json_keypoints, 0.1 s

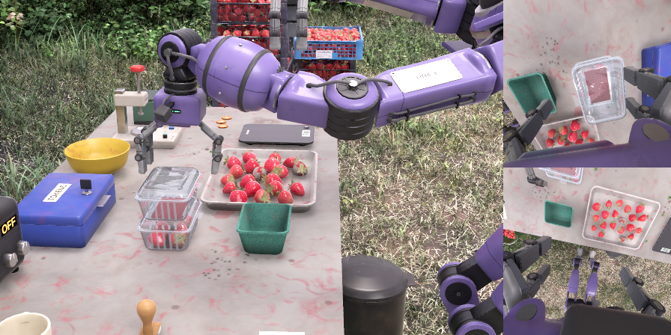R 559 76 391, 0 0 -100, 0 -100 0, 128. L 768 258 167, 5 0 -100, 100 -1 5, 128. Camera 486 1534 678, 10 -93 -36, -99 -10 -1
{"right": {"points": [558.5, 75.7, 511.4, 558.6, 149.8, 391.5, 558.5, 1.8, 391.3]}, "left": {"points": [762.0, 257.7, 287.1, 841.7, 257.4, 170.8, 693.8, 258.9, 163.6]}}

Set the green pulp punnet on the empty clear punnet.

{"right": {"points": [558.3, 76.2, 511.5, 558.4, 150.1, 391.4, 558.3, 2.1, 391.5]}, "left": {"points": [716.6, 253.4, 293.7, 795.0, 252.6, 176.8, 647.7, 254.2, 170.9]}}
